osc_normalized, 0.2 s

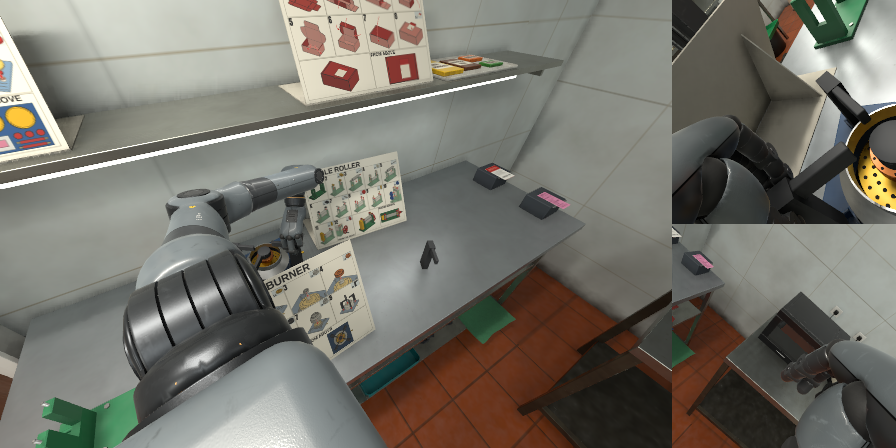R 511 -329 586, 0 0 -100, 100 0 0, 96, tips 17 -13 122, 29 106 123, 6 107 125, -18 107 121. L 311 602 149, 6 -5 -100, 67 74 0, 14, tips 16 -30 123, 25 -60 125, 6 -60 124, -14 -43 57. Base. Head 54 43. Camera 99 69 768, 43 60 -68, 81 -58 0

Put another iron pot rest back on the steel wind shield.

[0.000, 0.000, 0.000, 0.000, 0.000, 0.000, -1.00, 0.000, 0.000, 0.000, 0.000, 0.000, 0.000, 0.000, 0.000, 0.000, 0.000, 0.000, 0.000, -0.015, -0.017, -0.040, 0.031, 0.030, -0.011, 1.00, 0.000, 0.000, 0.000, 0.000, 0.000, 0.000, 0.000, 0.000, 0.000, 0.000, 0.000, 0.000, 0.000, 0.000, 0.000, 0.000, 0.000]
